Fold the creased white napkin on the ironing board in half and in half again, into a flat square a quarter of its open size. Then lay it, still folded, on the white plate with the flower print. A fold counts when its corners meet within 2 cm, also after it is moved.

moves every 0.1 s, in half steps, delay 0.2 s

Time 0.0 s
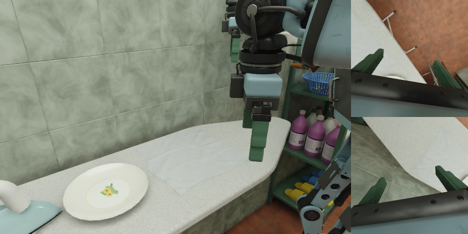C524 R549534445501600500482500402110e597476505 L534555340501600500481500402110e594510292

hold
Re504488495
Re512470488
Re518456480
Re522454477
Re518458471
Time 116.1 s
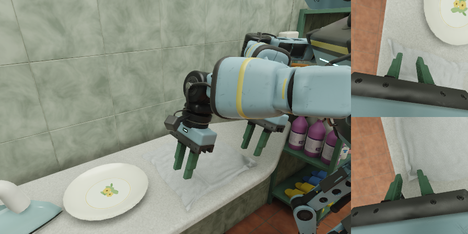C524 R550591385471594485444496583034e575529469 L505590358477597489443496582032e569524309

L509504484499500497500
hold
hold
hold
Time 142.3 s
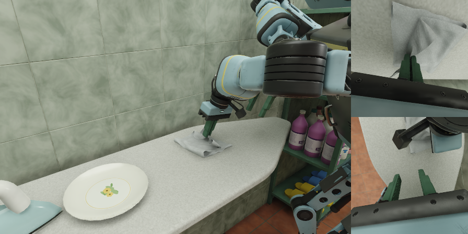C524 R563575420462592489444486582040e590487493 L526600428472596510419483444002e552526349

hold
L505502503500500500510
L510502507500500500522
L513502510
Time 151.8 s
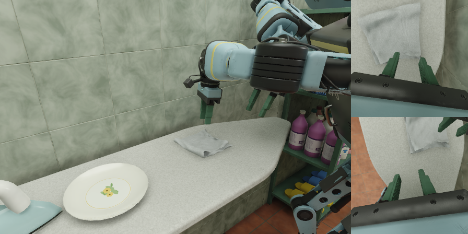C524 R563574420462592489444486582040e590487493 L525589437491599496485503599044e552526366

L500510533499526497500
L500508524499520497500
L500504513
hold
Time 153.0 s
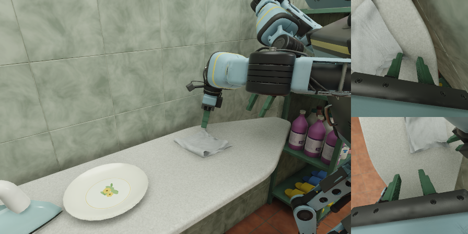C524 R563575420462592489444486582040e590487493 L526601447479598499526507596032e552531373

L500516500
L500508500
hold
hold
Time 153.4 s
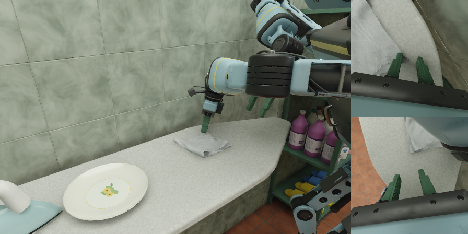C524 R563574420462592489444486582040e590488494 L526604447478598499527507596032e552533373

L498506495497500501492
L497506492496500500485
L497506488491500500500
L496504485488498501495
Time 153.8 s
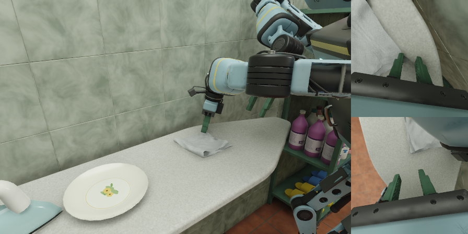C524 R563575420462592489444486582040e590488494 L526604447478598499527507596017e552533373

R498500499 L496506485489498504500
L494506489492500503500
L494506489493500501500
L495506491493500501497
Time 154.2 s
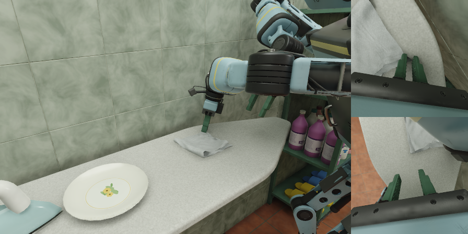C524 R563575421462592489444486582040e590488494 L526604446476597494527512596013e552532375

L495506491496498500496
hold
L496506494497500501497
L496506489494500504500
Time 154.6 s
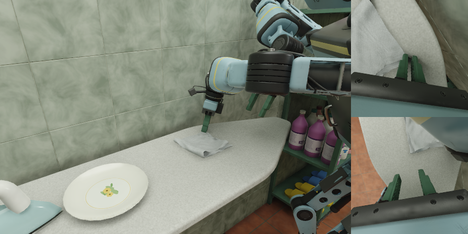C524 R563575421462592489444486582040e590488494 L526604445477597492526514595009e553532375

L495506487490500502500
L495506487491498500495
hold
L495506491497500501500
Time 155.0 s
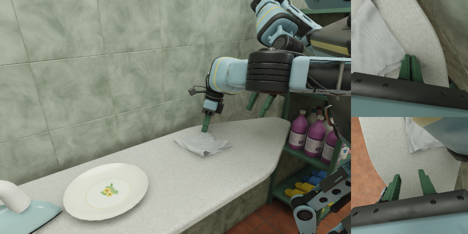C524 R563575421462592489444486582040e590488494 L526604444476596488526518595000e553532377

hold
hold
hold
L496504498502500501510
L499502502505500498518
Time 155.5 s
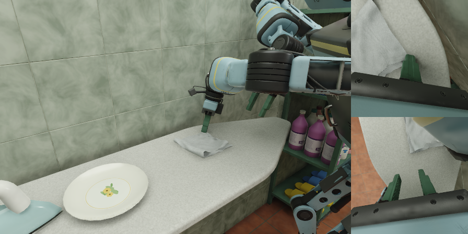C524 R563575421462592489444486582040e590488494 L525604444475596488526518595000e553532376

L500500509510500498500
L504496515510500498512
L503486517510500498500
L505472513508500497512
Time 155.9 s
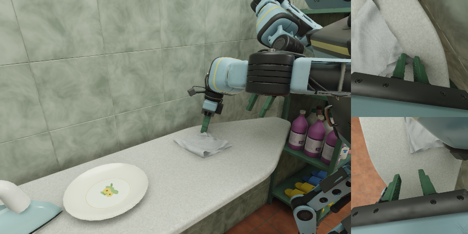C524 R563575420462592489444486582040e590488494 L525603445477597493527513596028e552532374

L504454511508500497500
L503444512510500498500
L502460510e502478492
L501486503e502484501
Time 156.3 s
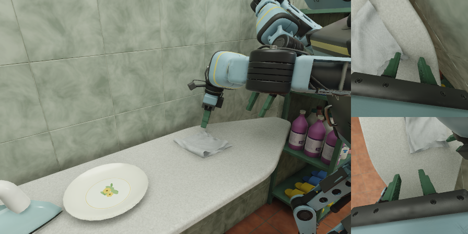C524 R563575420462592489444486582040e590488494 L526594447478598500527506596040e552529372

Le501494503
hold
L501502498499500497491
L502516492495498491500
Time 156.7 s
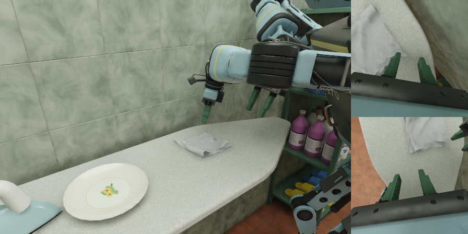C524 R563575420462592489444486582040e590487494 L526593448478598500527506596040e552527372

L502532486490498484497
L503542484487498481500
L503542488489498482500
L503540495492500490500
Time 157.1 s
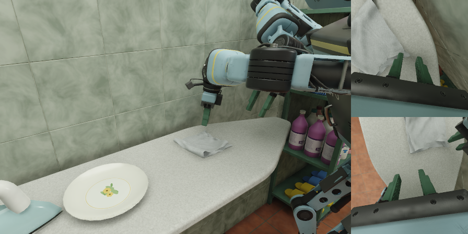C524 R563575420462592489444486582040e590487494 L527598445488599494526509596028e552531375

L501534498497500497494
L501520498
L498510495500500500495
L499510493
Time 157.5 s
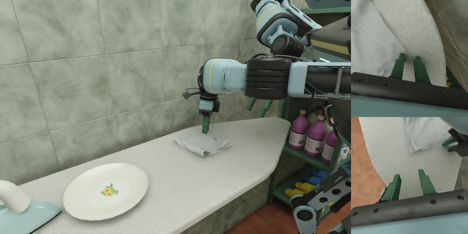C524 R563574420462592489444486582040e590487494 L527604445493599492526510596018e553535377

L497510488497500501494
L495510487495500502500
L494508484
hold
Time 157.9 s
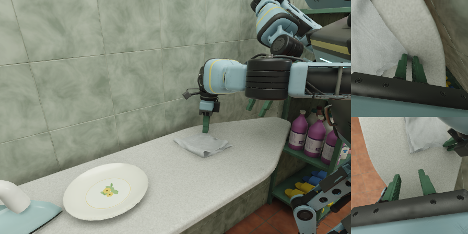C524 R563575421462592489444486582040e590487494 L527604445493599492527510596012e553535376

hold
L496510489
hold
L496510489495500502496
L495510487
L494510484496500500495
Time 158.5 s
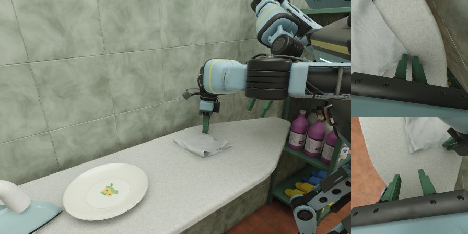C524 R563575421462592489444486582040e590487494 L527604444493599491527510596012e553535376

L495510482
L494510484495500502500
L494510484
hold
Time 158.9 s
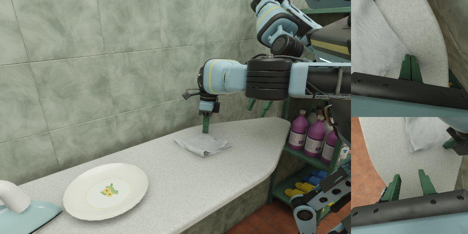C524 R563575421462592489444486582040e590487494 L527604443493599491527511596000e553535376

hold
hold
hold
L495502487
L495494487498498499507
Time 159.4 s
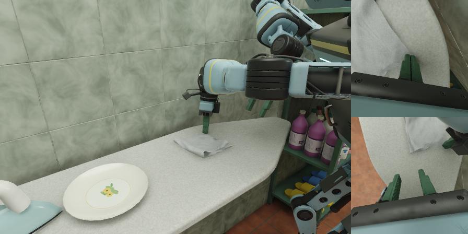C524 R563575421462592489444486582040e590487494 L527604443493599490527512596000e553535376

L496480494503500499500
L501468503504502500509e499476493
L504470506505514504500
L502482505506528507510
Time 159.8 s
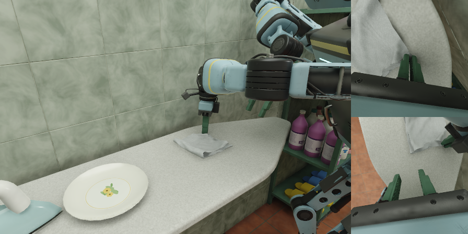C524 R563575420462592489444486582040e590488494 L526602441493599491527511596012e552532374

L501488503506534507500
L501490503506534507510
L502488505507536508500
L503488503507536508507
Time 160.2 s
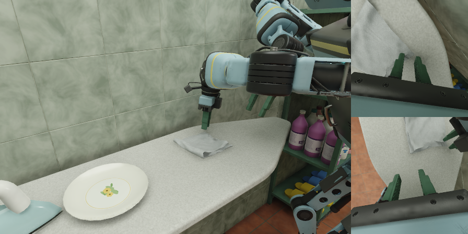C524 R563575420462592489444486582040e590488494 L527597442487599497547509588034e552530370

L503488503506534507500
L503490503506534507500
L502488505507534508500e499490478
L503488503507534508500
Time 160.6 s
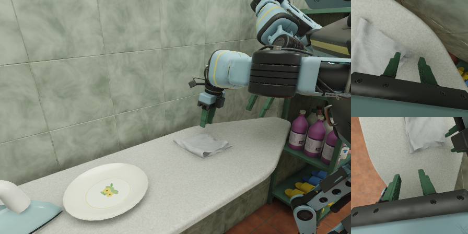C524 R563575420462592489444486582040e590488494 L527595443482598506568508573041e551529364

L504490502504526506500
L504496502503518503500
L501498503502510501500
hold
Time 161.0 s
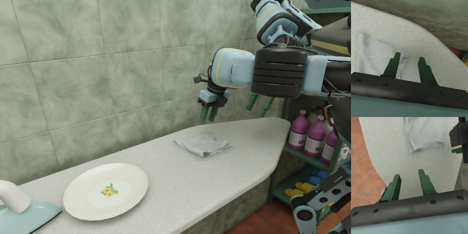C524 R563575420462592489444486582040e590488494 L528593444479597513580509559041e551528360

L500500500
L500500500500500500500
L499498497500498500500
L498494486502486501500
L497490474504472500500
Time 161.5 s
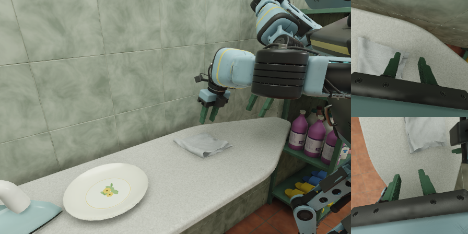C524 R563575420462592489444486582040e590488494 L528592444479597515582509557041e551528360

L495490469504464500500
L495490469504462500503
L495490467504464500500
L495490467504464500500e504484473
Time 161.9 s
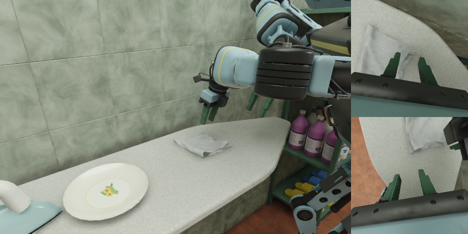C524 R563575420462592489444486582040e590488494 L527590438476596512566507575043e552527355

L494492466504464500500
L495494467504464500500
L496496465504464500500
L496494465504464500500
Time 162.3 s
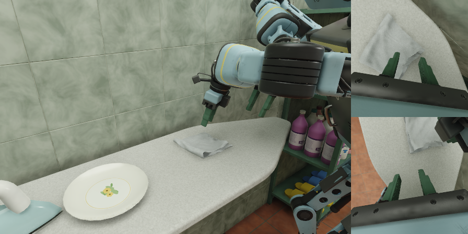C524 R563575420462592489444486582040e590488494 L526589431473596509543504590044e552525350

L494494464504464500500
L495496467504464500503
L495498467504464500500
L496498465504464500500
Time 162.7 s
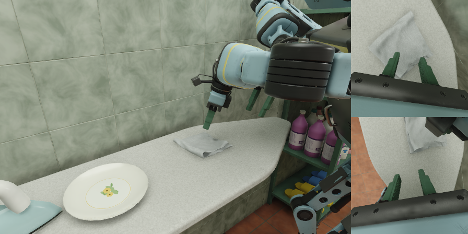C524 R563575420462592489444486582040e590488494 L525587423471596505517500599047e553524345

L496498465504464500500
L496498465504464500500e505492485
L496500465504464500500
L496500465504464500500
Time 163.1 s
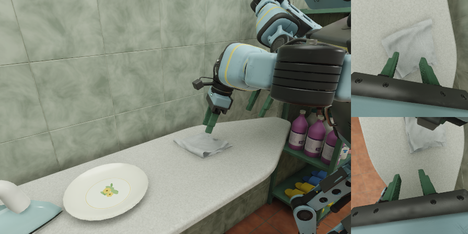C524 R563575420462592489444486582040e590488494 L524587416471596500490497599047e554524340

L496502465504464500500
L496500465504464500500
L496504465504464500500
L497506468504466500500
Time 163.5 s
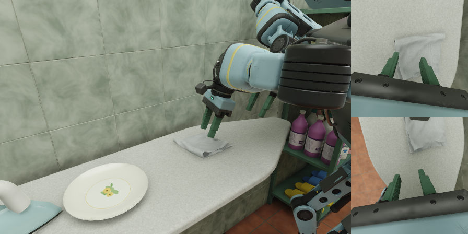C524 R563575420462592489444486582040e590487494 L524587408471596495464494593047e555524336

L499506473502472501500
L498504481502480501500
L498502490500488500500
L499500497500496500500
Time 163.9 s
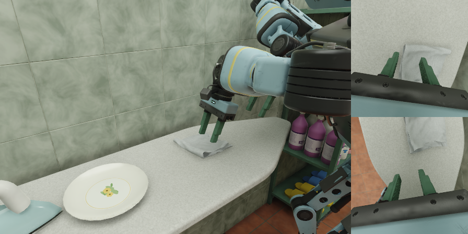C524 R563575420462592489444486582040e590487494 L523588402472596491445491583047e556525332

hold
hold
L501522498498500504497
L502544496496500505500e496510509
L503554497495500506500e494518513
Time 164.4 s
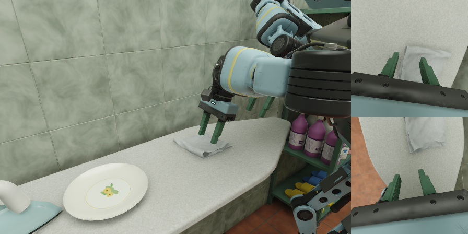C524 R563575420462592489444486582040e590487494 L523588402472596491443491582047e556526332

L501550498494500508500e494520513
L501542498
L500530500
L500524500
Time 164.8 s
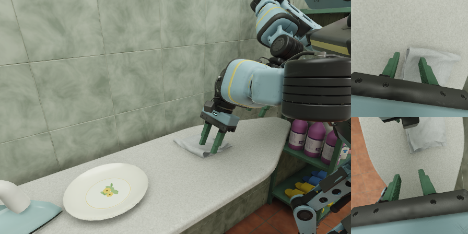C524 R563575420462592489444486582040e590488494 L524599401467594487444492582044e555530335

L500520500
L498512499
hold
hold
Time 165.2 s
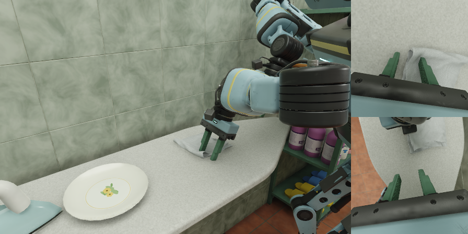C524 R563574420462592489444486582040e590487494 L523603401467594487444492582044e555532335

L496510505502500501489
L493510510502500501477
L490510513
L485508517504500502481
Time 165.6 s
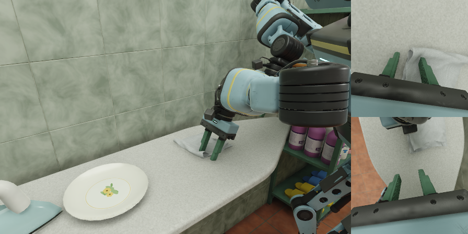C524 R563575420462592489444486582040e590488494 L524603401468594486443493582036e554532336

L486508516
L491508511502500501495
L493508510502500501495
L493510510
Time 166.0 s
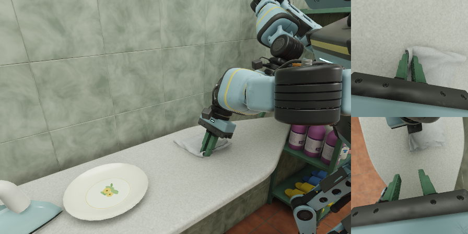C524 R563575420462592489444486582040e590488494 L521603404467593486443492582005e554532338

hold
hold
L497508501
hold
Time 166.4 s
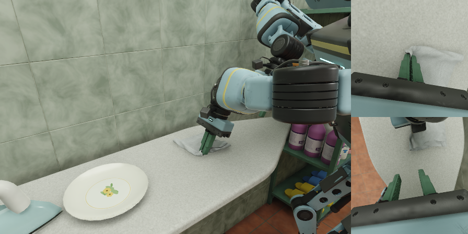C524 R563575420462592489444486582040e590488494 L521603406467593487443491582003e554532340

hold
L496494498504500495500
L494478495506502492500
L493468492506502492500
L496466494505500494500
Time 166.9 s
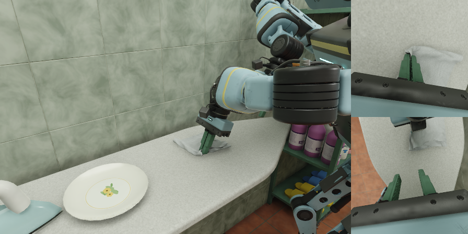C524 R563575420462592489444486582040e590488494 L520601405470595489443491582002e554532338

L498476495
L499490497501500498500
L500500500
hold
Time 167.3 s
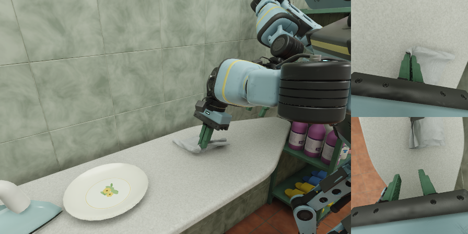C524 R563574420462592489444486582040e590488494 L519597404472596491443491582002e555530335

hold
L480496486497510503500
L457490474496520505500
L442486462495526506500e509488476
L436488457494526508500e509488476
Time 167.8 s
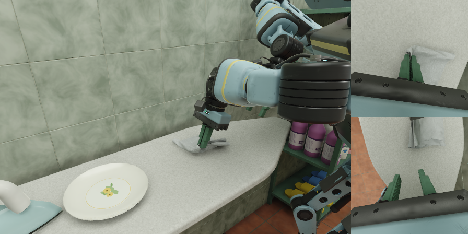C524 R563575421462592489444486582040e590488494 L516596402471595491447492585002e555529334

L431490455493526510500
L427494453493526510500
L426490450492526512500
L430492450494524513500
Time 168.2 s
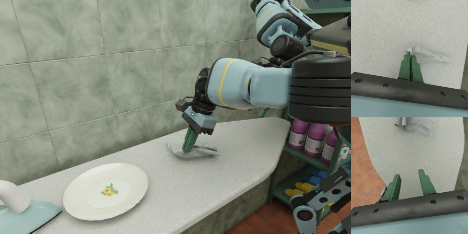C524 R563575420462592489444486582040e590488494 L502594393464593493465493594002e557528329

L457496469497514507500
L484498491
hold
hold
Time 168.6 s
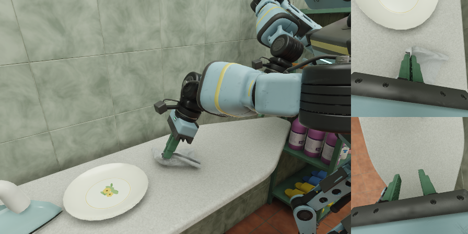C524 R563575420462592489444486582040e590488494 L491592385458590496479495598002e559529326

hold
hold
L478494481497508505500
L454488461496516514500
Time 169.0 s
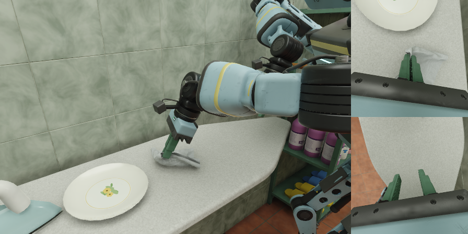C524 R563575420462592489444486582040e590488494 L491592385457590496479495598002e558529326

L441486446495516515500
L439488446496514514500e508498484
L437492447496512514500
L436496448495510515500
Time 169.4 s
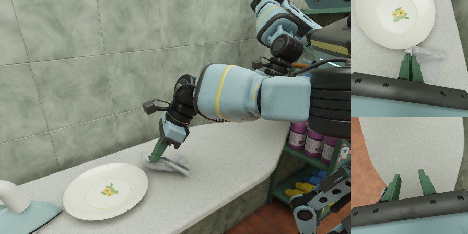C524 R563575420462592489444486582040e590488494 L479590376449586498490496599002e560529322

L437506451496508514500
L435508455496506514500
L437514455497504512500
L440518459499502513500
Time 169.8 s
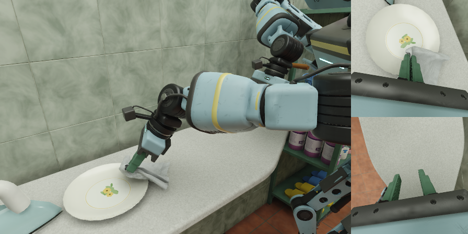C524 R563575420462592489444486582040e590488494 L465590365440580499497499600002e560532321

L442520462499500513500
L447522467498500510500
L454522470
L462522473
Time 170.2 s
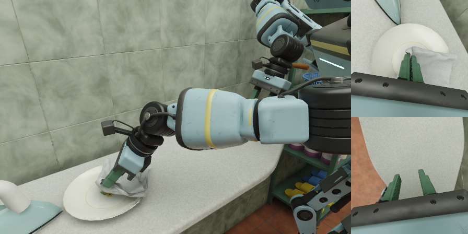C524 R563575420462592489444486582040e590488494 L453594356434575498497500600002e558537326

L468520479
L477518483
L484512488
L488508492
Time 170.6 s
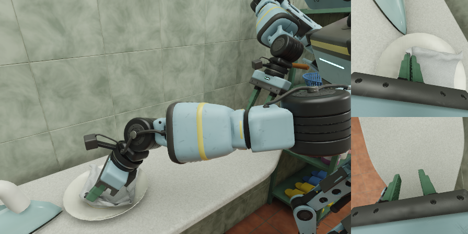C524 R563575420462592489444486582040e590488494 L446599352434575498498500600002e556542333

hold
hold
hold
hold
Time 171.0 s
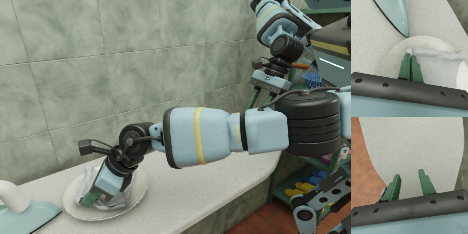C524 R563575420462592489444486582040e590488494 L444600351433575498498500600002e555544335

L501502494
L503504488500500500508
L502502486
L501498487500500500513
L499494488
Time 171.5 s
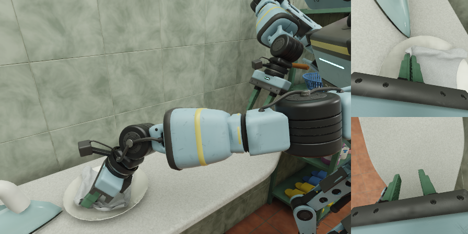C524 R563575420462592489444486582040e590488494 L445600349433575498498500600010e555544334

L500492487500500500507
L501490489
L502488492
L501480498
